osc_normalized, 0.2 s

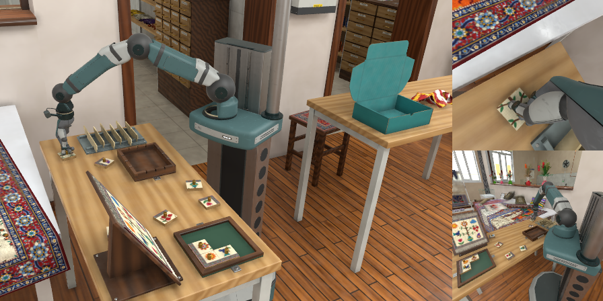R 455 -446 21, 10 59 -80, -14 -79 -60, 0, tips 44 49 119, 20 42 117, 5 41 112. Base. Camera 1399 936 864, -74 -49 -46, -58 82 5

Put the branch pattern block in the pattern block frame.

[0.000, -0.001, 0.031, 0.000, 0.000, 0.000, 1.00, 0.010, 0.000, -0.004, 0.000, 0.000, 0.000, 0.000, 0.000, 0.000, 0.000, 0.000, 0.000]
